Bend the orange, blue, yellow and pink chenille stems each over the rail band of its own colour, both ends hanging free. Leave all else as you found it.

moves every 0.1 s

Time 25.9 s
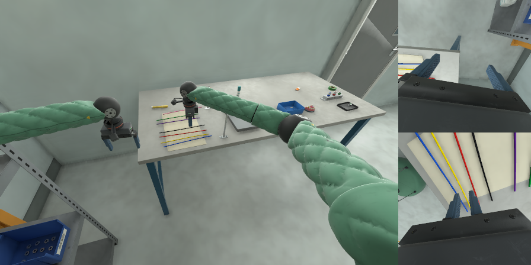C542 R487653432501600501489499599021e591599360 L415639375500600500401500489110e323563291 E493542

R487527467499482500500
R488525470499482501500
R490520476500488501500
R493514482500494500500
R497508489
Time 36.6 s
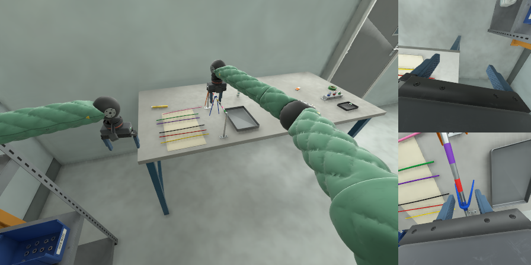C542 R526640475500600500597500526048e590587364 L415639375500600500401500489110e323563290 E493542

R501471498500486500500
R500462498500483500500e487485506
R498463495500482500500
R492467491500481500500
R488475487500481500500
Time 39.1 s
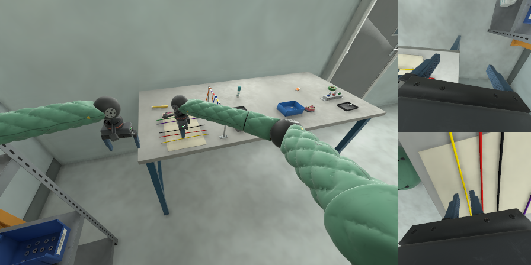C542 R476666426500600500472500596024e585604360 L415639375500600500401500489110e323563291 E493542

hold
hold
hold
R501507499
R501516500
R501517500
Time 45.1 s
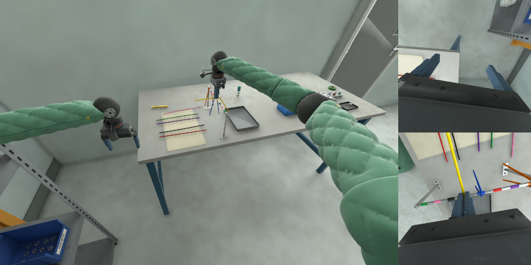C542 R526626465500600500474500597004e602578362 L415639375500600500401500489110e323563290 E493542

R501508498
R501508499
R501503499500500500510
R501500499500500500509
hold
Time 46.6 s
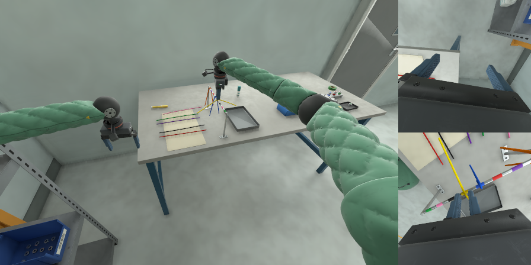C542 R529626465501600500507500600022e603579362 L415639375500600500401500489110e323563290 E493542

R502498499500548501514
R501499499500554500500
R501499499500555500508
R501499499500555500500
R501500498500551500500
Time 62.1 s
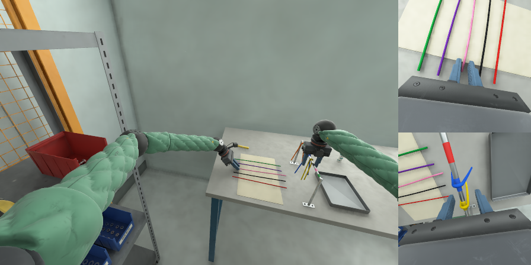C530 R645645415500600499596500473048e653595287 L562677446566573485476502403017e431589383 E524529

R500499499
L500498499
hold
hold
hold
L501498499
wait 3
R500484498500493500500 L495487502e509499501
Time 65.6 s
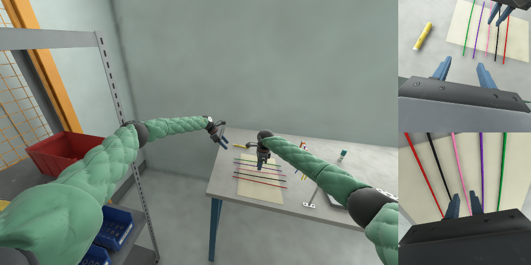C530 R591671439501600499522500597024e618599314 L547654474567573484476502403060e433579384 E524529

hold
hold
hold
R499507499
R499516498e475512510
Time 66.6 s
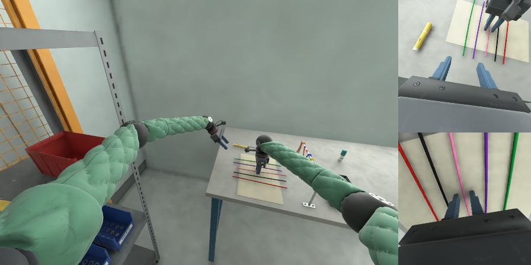C530 R590679439501600500522500598024e615603314 L547653474567573485476502403060e433579384 E524529

R500499498500500500476
hold
hold
hold
hold
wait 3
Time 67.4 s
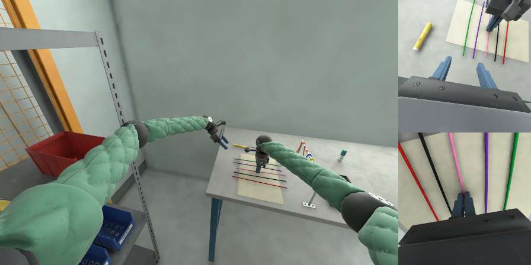C530 R590679439501600500522500598004e615603315 L547654474567573485476502403060e433580384 E524529

R499483495
R498467490500501500500
R496458478500502501500
R495460465500502501500
R501463458500502500500
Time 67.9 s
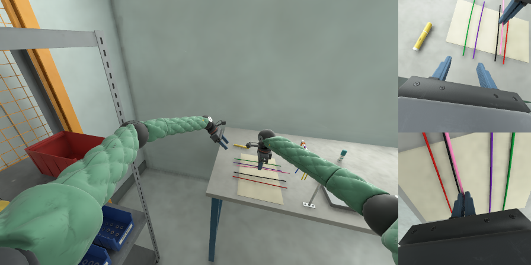C530 R589665430501600501524499597004e628599308 L547654474567573484476502403060e433579384 E524529

R508467456499502501500
R517470458499502501500e529500477
R525472462
R533472466499501500500 L500499499
R538473472
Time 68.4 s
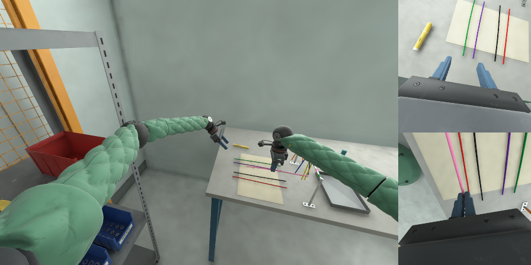C530 R598649410500600501527499596004e649596292 L546653474567573485476502403060e433580384 E524529

R538475479
R533480485
R521488491
hold
hold
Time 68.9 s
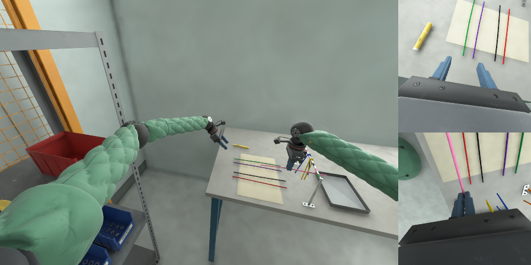C530 R611641404500600500527500596004e657592285 L546653474567573485476502403060e433580385 E524529

hold
R500498499
hold
hold
R500498499
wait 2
L501498498
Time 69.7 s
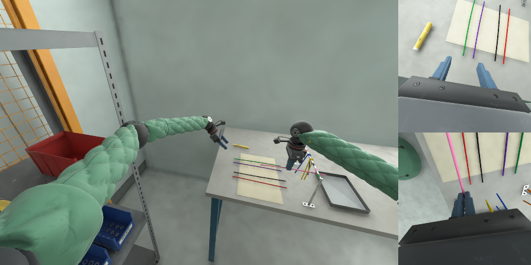C530 R611641404500600500527500596004e657592285 L546654474567573485476502403060e433580384 E524529

hold
R506491497
R516479494
R523466492
R524458491
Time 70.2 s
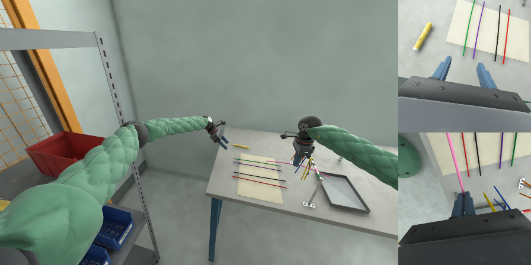C530 R618631402500600500527500596004e660588282 L546654474567573485476502403060e433580384 E524529

R522454492
R518451494
R514452495 L500498499
R511450496
R512450496e499473507
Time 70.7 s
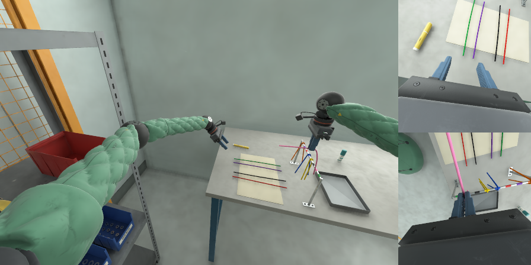C530 R627606400500600500527500596004e664576280 L546654474567573484476502403060e433580385 E524529

R515453495e501466504
R518475493
R518511493
R515541494
R511548496 L501499499
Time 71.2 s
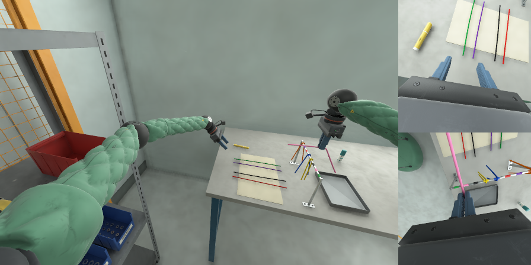C529 R635607397500600500527500596004e668570276 L546653475567573485476502403060e433580385 E524529

R506549498
R503547498
R501541497
R500532497
R499520498
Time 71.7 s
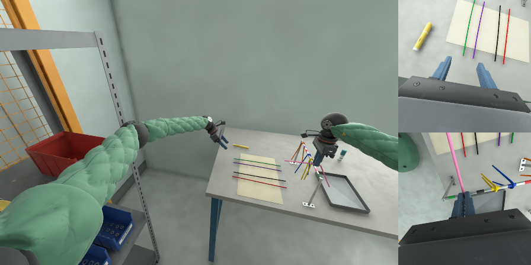C530 R636630397500600500527500596004e668581273 L546654474567573485476502403060e433580385 E524529

R500509499
hold
hold
hold
hold
R501502498
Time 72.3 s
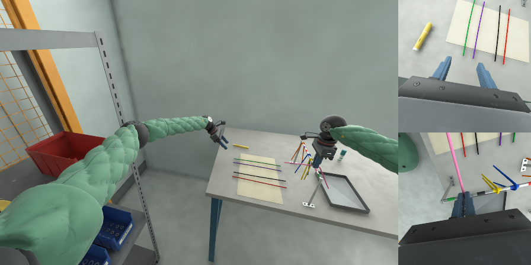C530 R637631397500600500527500596004e668582273 L546654474567573485476502403060e433580385 E524529

R502506498
R502507498
R500503499500500500510
R500501499500500500509
hold
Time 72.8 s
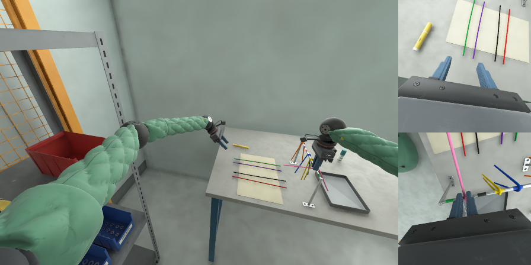C530 R637634397500600500527500596014e668583273 L546654474566573485476502403060e433580385 E524529

hold
hold
hold
R502494498500508500500
R504491497500515500500
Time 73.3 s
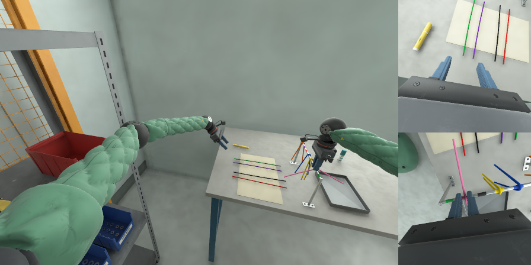C530 R638634397500600500531500595013e668583272 L546654474567573485476502403060e433580385 E524529

R505491497500519500500
R505495497500522500509
R503497498500534500500
R500498499500547500519
R499499499500555500500
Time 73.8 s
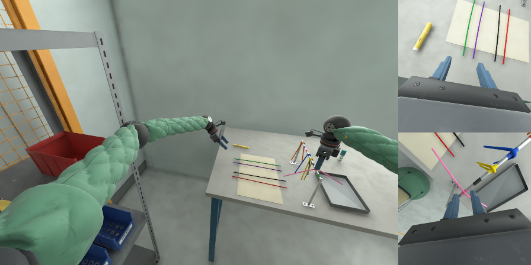C530 R640632396500600500571500571027e668584272 L546653474566573485476502403060e433580385 E524529

R499499499500556500508
R500498499501555500500
R500499499500552499500
R500506498500535500500
R499514498500516500495
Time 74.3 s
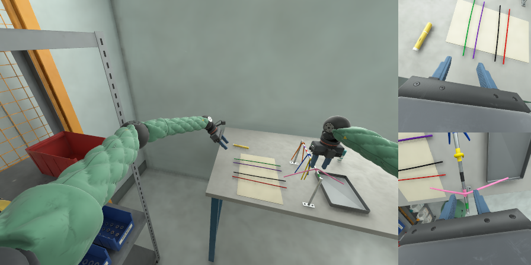C530 R640633396500600500597500478040e667588272 L546654474567573485476502403060e433580385 E524529

R500520498500505500500
R500521500500501500485
R500521499
R499517498
R499509499
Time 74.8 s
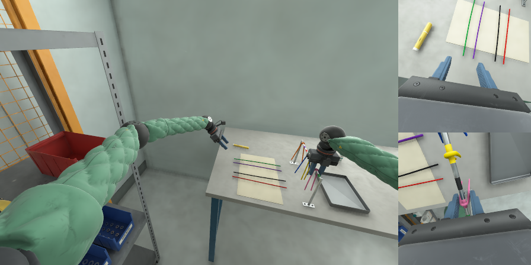C530 R640644396500600499596500473025e666593271 L546654474566573485476502403060e433580385 E524529

R500503499
hold
hold
hold
R499498499500500500523
hold
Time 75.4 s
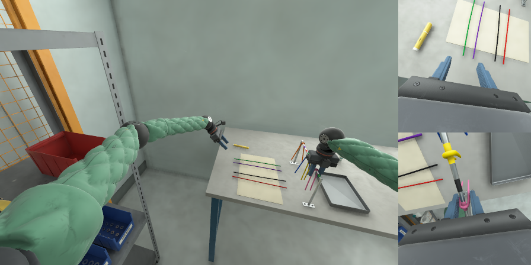C530 R640645396500600499596500473025e666593271 L546654474567573485476502403060e433580385 E524529

hold
hold
hold
hold
R500487499501500500505
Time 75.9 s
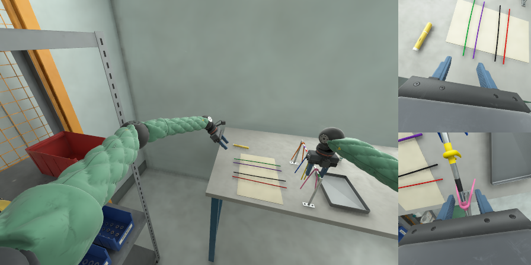C530 R640645396500600499596500473053e666593271 L546654474567573485476502403060e433580385 E524529

R500474498501500500514
R500462497
R500456495500500500510
R501454492
R502455489499500500511
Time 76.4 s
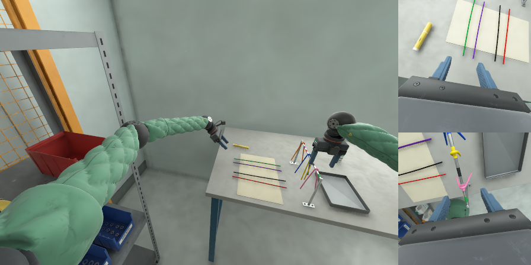C530 R640624394500600500596500473081e669586270 L546654474567573485476502403060e433580385 E524529

R502460486
R503467484500500500507
R503476483
R503482486
R502489491
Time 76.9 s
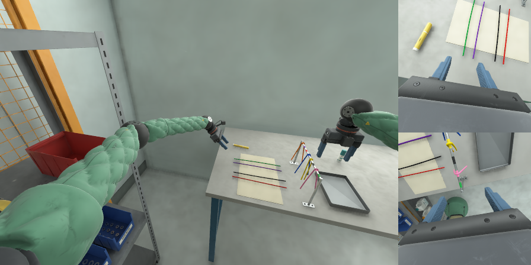C529 R642610387500600500596500473090e673579265 L546653475566573485476502403060e433580385 E524529

hold
hold
hold
hold
hold
R499498498
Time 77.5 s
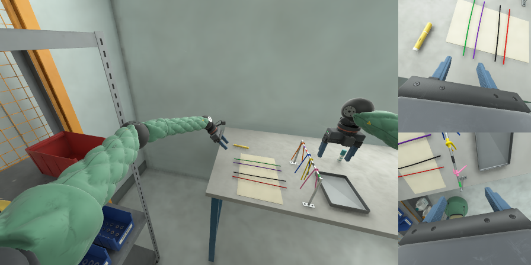C530 R642610386500600500596500473090e673579265 L546654474566573485476502403060e433580385 E524529

R498499498
hold
hold
hold
hold
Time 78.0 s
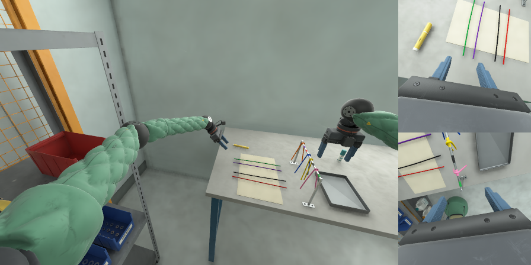C530 R641610386500600500596500473090e673579265 L546654475566573485476502403060e433580385 E524529

hold
hold
hold
hold
hold
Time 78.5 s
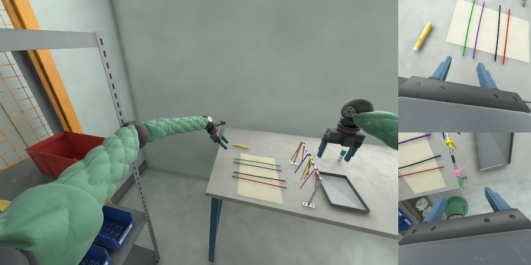C530 R641610386500600500596500473090e673579265 L546654475566573485476502403060e433580385 E524529

done
